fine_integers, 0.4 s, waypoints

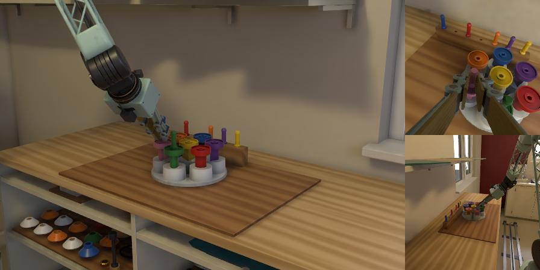R 462 -484 1026, 71 19 -68, 26 -97 1, 13. Base. Camera -573 -1493 1423, 75 61 -27, 63 -78 0
46193,-48414,102644,-27671,-3708,-12064,1338,0,0,0

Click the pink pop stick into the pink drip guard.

46354,-48318,103207,-27812,-3727,-11725,0,1,-2,-1
